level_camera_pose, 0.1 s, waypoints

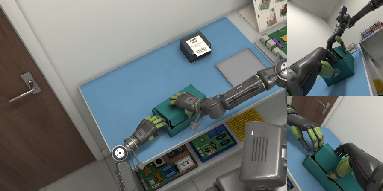R -12 1280 753, -23 95 19, -74 -30 59, 71, tips 15 4 125, 21 92 125, 4 88 125, -12 87 122, -28 88 109. L -90 1313 695, 61 61 51, -47 80 -38, 21, tips 15 -29 124, 21 -64 125, 5 -65 125, -12 -65 122, -27 -67 109. Base. Camera 2231, -11 83 55, 99 13 0
R497820438477595519426470559071t500500500i500500500m500500500r500500500l500500500 L478828424561561551453580462021t500500500i500500500m500500500r500500500l500500500 B500500500

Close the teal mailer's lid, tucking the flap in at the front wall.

R498822438474594521427466559055t500504500i500499500m500498500r500499500 L478830423561562549452578460007t500500501i500501500m500516493 B500501500
